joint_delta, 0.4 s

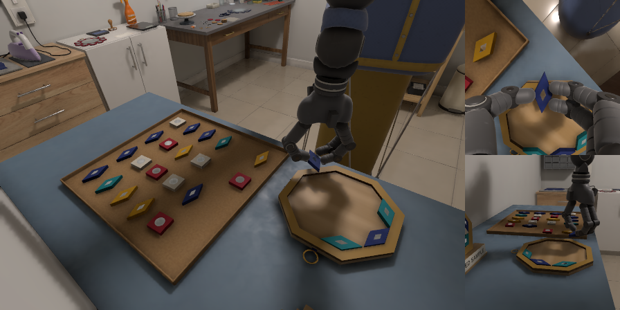R joints 109 27 -119 122 -65 4 61, 614 -79 55, 0 -1 -100, -52 86 -1, 20, tips 0 -23 159, 15 19 159, -15 21 161. Torso joints 638. Camera 1104 -26 461, -67 -38 -64, -46 89 -5

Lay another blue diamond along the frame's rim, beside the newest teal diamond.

R493417513457514519380485t500504498i500498499m500496498
